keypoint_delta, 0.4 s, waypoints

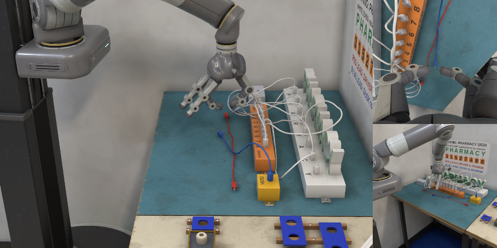R 97 741 1632, 0 100 1, -96 0 -28, 21, tips 0 -23 158, 30 125 157, 0 21 160, -30 125 156. Base. Camera 1660, -1 44 90, 100 3 0

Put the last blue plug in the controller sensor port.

R487563545487502492496499495t500500500i500501500m500500500r500500499 B500500500
